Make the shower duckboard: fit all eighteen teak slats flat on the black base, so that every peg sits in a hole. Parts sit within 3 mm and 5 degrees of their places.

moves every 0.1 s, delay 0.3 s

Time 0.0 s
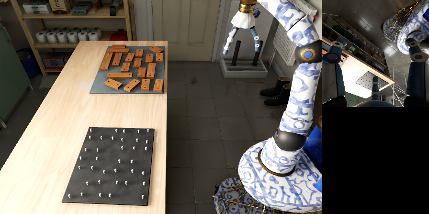C543 R580621478500600500517500401142t500418647i571541647m429541647e625600425

hold
R500498500
R500493500e500493500
R500487500e500485499
R500481500e500481500
R500476500e499481503
R499473500e494478498
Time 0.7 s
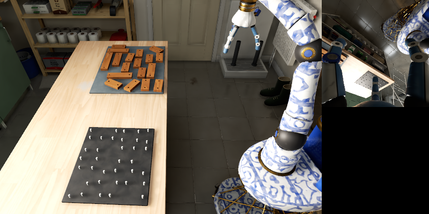C543 R580619478500600500516500401142t500418647i571541647m429541647e625599425

R500476500e494477495
R500478499e499478498
R500479500e502479501
R500478501e500479500
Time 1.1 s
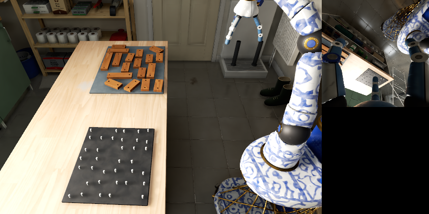C543 R580608478500600500516500401142t500418647i571541647m429541647e624591425

R500478500e501478501
R500479500e502479501
R500478501e499479499
R500478500e499478498
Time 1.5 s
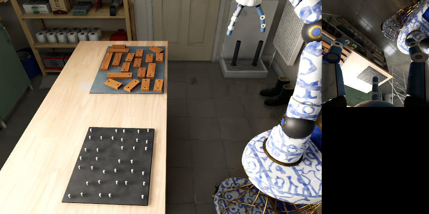C543 R580600478500600500516500401142t500418647i571541647m429541647e624581425

R500478499e501478500
R500481500e505480503
R500485501e505479500
R500491500e503486498
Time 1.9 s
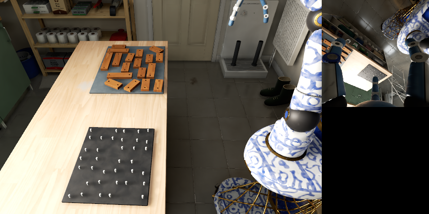C543 R580589478500600500517500401142t500418647i571541647m429541647e624571425

Re501496499
hold
R500499500
hold
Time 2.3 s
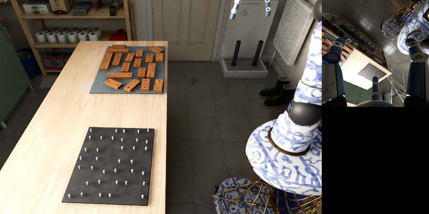C543 R580584478500600500517500401142t500418647i571541647m429541647e625562425

hold
R499500501
R496504503500501500500
R490513508499503501500
R481524514498505502500e494503508
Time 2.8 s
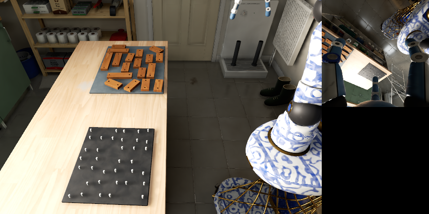C543 R580583478500600500516500401142t500418647i571541647m429541647e625563425

R472536519498507503500e489504511
R463547520497509503500e485507514
R458558519497512503500e482508516
R454568517497514502500e478509515
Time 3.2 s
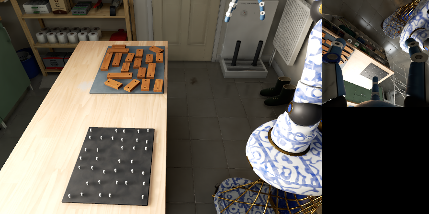C543 R575590481498600498512498401142t500418647i571541647m429541647e624564428

R453575512498515501500e473511513
R455579506499516500500e469511509
R460580501500517499500e466511505
R468575498501517498500e466511500
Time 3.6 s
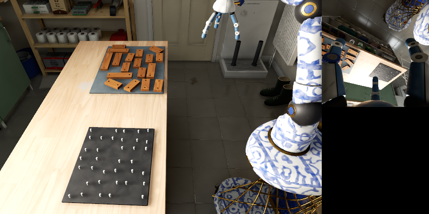C543 R557615489495600493495492400142t500418647i571541647m429541647e615568436

R475570496503517498500e467511496
R482559495505515498500e471509493
R489548495505512498500e475507492
R494535497505509498500e480505492
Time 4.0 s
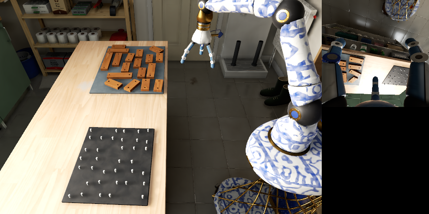C543 R541646490496600491473491404142t500418647i571541647m429541647e600574440

R497523499504507499500e486503493
R498511499
R500503499501501500500
hold
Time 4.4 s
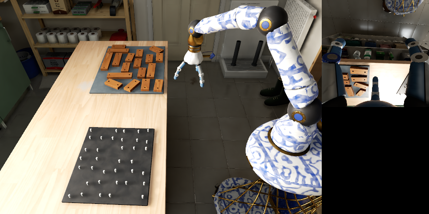C543 R534672488500600498453498412142t500418647i571541647m429541647e589578437

hold
R499509500t500502500i499499500m501499500
R499520500t500507500i494496500m506497500
R499531500t500512500i490494500m510494500
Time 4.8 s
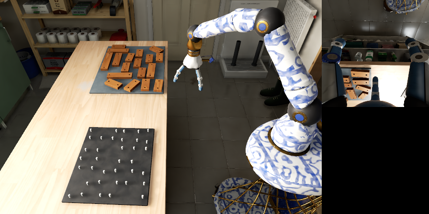C543 R534675488500600500450500414142t500418647i571541647m429541647e587578436

R500535500501500500500t500511500i490495500m510495500
R500524500t500509500i491495500m509495500
R500510500t500506500i491495500m509495500
Rt500505500i491495500m509494500
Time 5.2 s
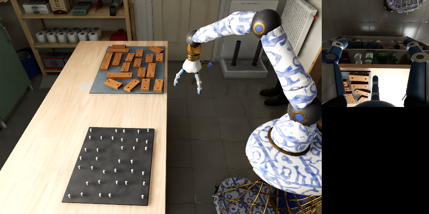C543 R534683488500600500450500414134t500425647i565537647m435538647e585581438

Rt500505500i491495500m509494500
Rt500506500i491495500m509495500
Rt500507500i491494500m509495500
Rt500508500i496498500m504498500
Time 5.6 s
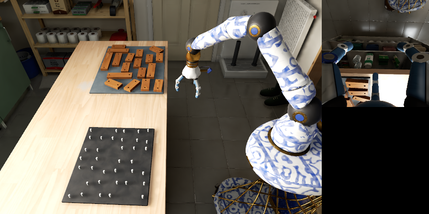C543 R534690488500600500450500414110t500435647i554531647m446531647e583583440

Rt500508500i496498500m504498500 B502497499
Rt500508500 B505491498
Rt500501500i493496499m507496499 B508484497
Rt500498500i499500500m501499500 B512477495
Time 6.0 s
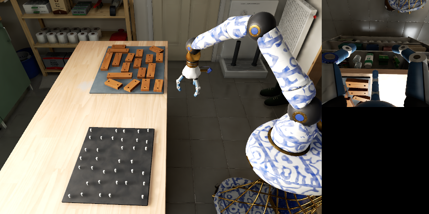C543 R534690488500600500450500414091t500442647i545526647m455526647e583583440

Rt500502500i500499500 B516471493
Rt500509499i492495499m507496499 B520464492
Rt500500499i501500500m499501500 B523459490
Rt500501500 B525454489
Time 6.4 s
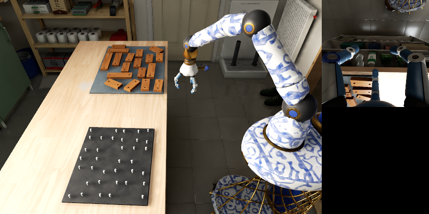C543 R530689495500600501449500414080t500448647i540523646m460523647e579583446

B527449489
Rm498501500 B530444488
B531443486
B532440486
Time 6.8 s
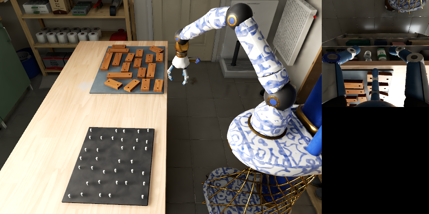C543 R521689514500600501446500416077t500451646i539522647m461523647e568583464

B533439486
B533439486
B533439486
B532441487
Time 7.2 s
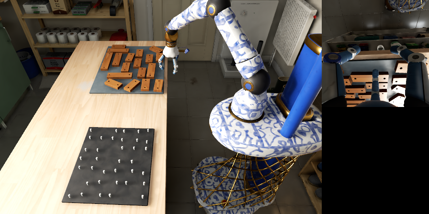C543 R508689542500600501443500418080t500452647i541524647m459524647e553583490

B530444488
B529447488
B527451488
B524456490
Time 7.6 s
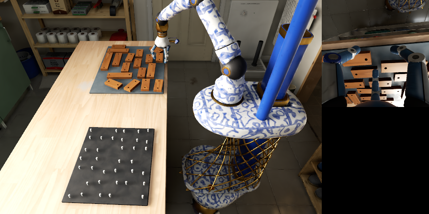C543 R496690572500600500440500420080t500452647i541524647m459524647e539583518

B521461491
B517468493
B514474494
B511481495
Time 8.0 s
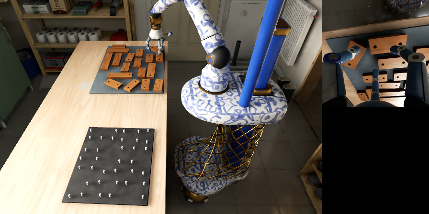C543 R487689597500600501437500422080t500452647i541524647m459524647e528583542

B507488497
hold
hold
hold
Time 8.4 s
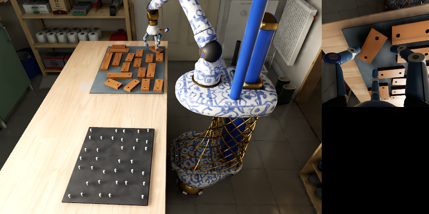C543 R483690610500600500435500424080t500452647i541524647m459524647e523583554

hold
hold
hold
R503505498t500503500i497499500m502498500
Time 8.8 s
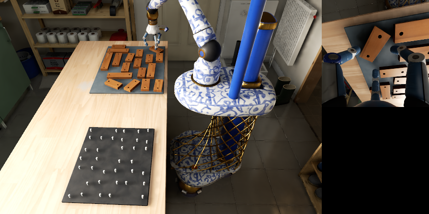C543 R482689612500600501435500424080t500452647i541524647m459524647e522583556

R506509497t500504499i495498499m505497499
R504510497t500513498i484491497m516491497
R502510498t500502500i498498500m503499500
R500511500i502501501m498501501
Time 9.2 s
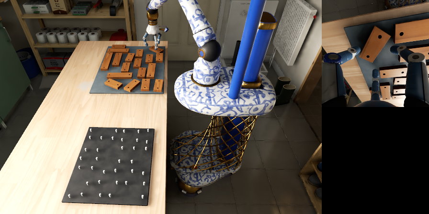C543 R483690612500600500435500424079t500452647i541524647m459524647e522583556

R500511500
R500507500
hold
hold
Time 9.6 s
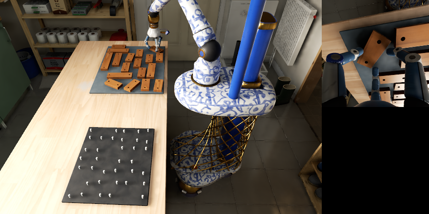C543 R484694611500600500435500424061t500460646i533519646m467519646e522584557

Rt500503500i497498500m503499500
R500500500t500505500i496497500m505498500
Rt500505500i496497500m505497500
Rt500502500i499500500m501499500
R500500500t500503499i496498499m504497499
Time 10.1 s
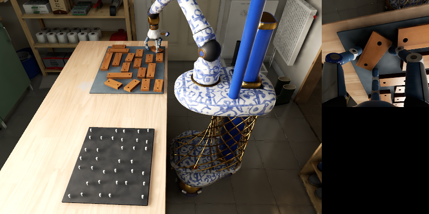C543 R484697611500600500435500424071t500457647i537522647m463521647e521585557

R501498500t500506499i493496498m506496498
R501488500
R500477498t500507499i494495499m506496499
R498476486499498500500t500508498i497496499m503496499
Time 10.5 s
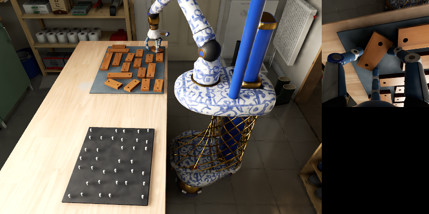C543 R484697611500600500435500424062t500460647i533520647m467520647e521585557

R496480473499496500500m503495499
R494488460500496500500t500507499i499495500m501495500
R493496452500496500500
R493499448500495500500
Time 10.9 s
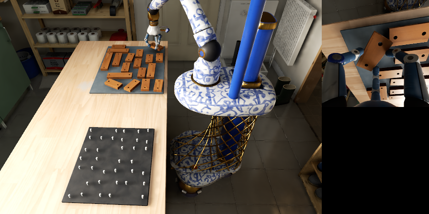C543 R484688607500600500437500422056t500461647i529519646m471519646e524581554

R493500447499495500500
R493500446499495499500
R493500448499495499500t500506498i500495499m499496499
R493499449499495500500t500506499i501496500m498496500
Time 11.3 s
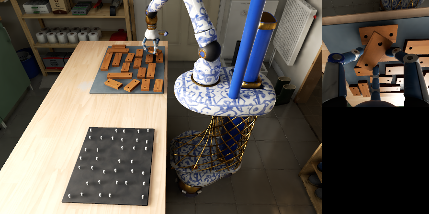C543 R481686585499600501443500418056t500460647i529518646m471518646e525572542

R493499447499495500500
R493500448499496500500i500495499m500496499
R492500447499496500500t500508498m500495499
R492500447499495500500
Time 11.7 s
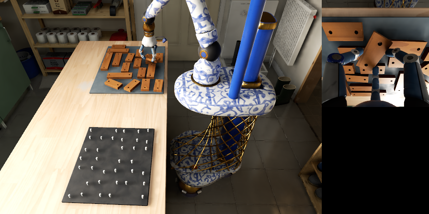C543 R478686562500600501449500414057t500460647i530518646m470518646e527567531

R493500448499495500500
R493500448499495500500
R493499448500495500500
R493500448500495499500
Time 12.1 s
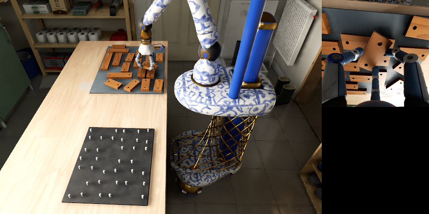C543 R475687538500600500455500411057t500460647i530518646m471518646e528564522

R493500447499495500500
R493500448499496500500
R493499447499495500500
R492500448499495500500
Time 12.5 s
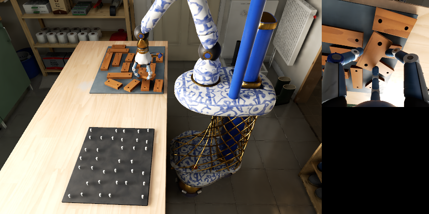C543 R473687518500600501461501408057t500460647i530518646m471518646e527563514

R493500448499495500500
R493499448499495500500
R493499447499495500500
R493500447499495500500
